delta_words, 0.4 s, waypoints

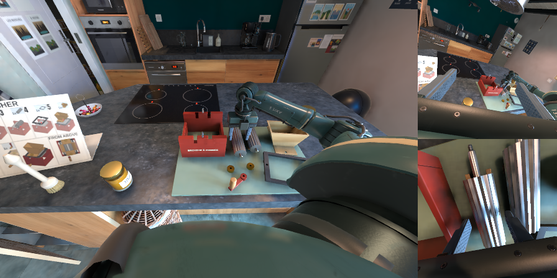R 133 428 456, 0 100 0, 100 0 3, 63. L -491 20 11, 44 7 89, 88 -22 -42, 110. Base. Head -28 44. Camera 495, 0 70 72, 100 0 0

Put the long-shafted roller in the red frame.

R down 31 L right 0 B500500500
